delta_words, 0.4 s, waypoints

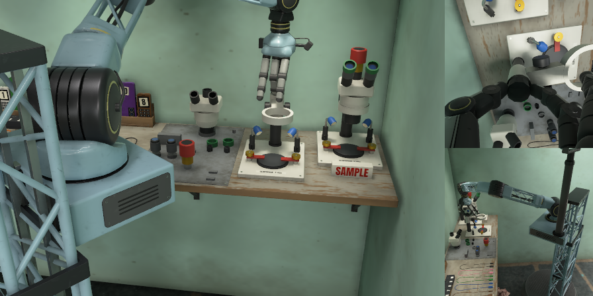R 174 500 1522, 0 100 -1, -33 -1 -94, 32, tips 0 -29 175, 30 105 171, 0 26 178, -30 103 173. Base. Camera 717, 0 43 90, 100 1 0

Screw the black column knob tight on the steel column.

R left 1 up 1 away 1 cw 41 close 15t500517494i500492504m500474490r500505496 B500500500
